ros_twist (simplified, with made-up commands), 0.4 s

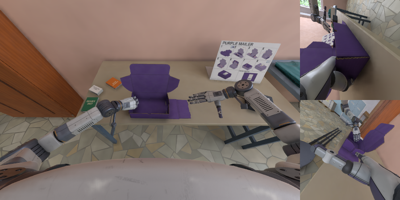R 475 -350 842, 1 18 -98, 10 98 18, 96, tips 123 19 41, 27 144 96, 5 153 102, -18 147 95, -39 118 91. L 517 126 804, 67 3 -74, -6 100 -2, 6, tips 14 -39 123, 21 -60 124, 4 -61 125, -12 -62 121, -27 -63 109. Base. Head 0 54. Camera 122 -1 1402, 58 0 -81, 0 -100 0

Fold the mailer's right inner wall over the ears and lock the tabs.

right_twist: {linear: {x: -0.001, y: -0.007, z: -0.004}, angular: {x: 0.01, y: -0.01, z: 0.00}}
right_gripper: {position: 0.096}
right_thumb: {thumb_x: 0.000, thumb_y: 0.000, thumb_z: 0.000}
right_index: {index_x: 0.000, index_y: 0.009, index_z: -0.011}
right_middle: {middle_x: 0.000, middle_y: 0.000, middle_z: 0.000}
right_ring: {ring_x: 0.000, ring_y: -0.004, ring_z: 0.002}
right_little: {little_x: -0.003, little_y: 0.000, little_z: -0.002}
left_twist: {linear: {x: 0.000, y: 0.000, z: 0.000}, angular: {x: 0.00, y: 0.00, z: 0.00}}
left_gripper: {position: 0.000}
left_thumb: {thumb_x: 0.000, thumb_y: 0.000, thumb_z: 0.000}
left_index: {index_x: 0.000, index_y: 0.000, index_z: 0.000}
left_middle: {middle_x: 0.000, middle_y: 0.003, middle_z: 0.000}
left_ring: {ring_x: 0.000, ring_y: 0.000, ring_z: 0.000}
left_little: {little_x: 0.000, little_y: 0.000, little_z: 0.000}
cmd_vel: {linear: {x: 0.000, y: 0.000}, angular: {z: 0.000}}
head: {pan: 0.00, tilt: 0.00}
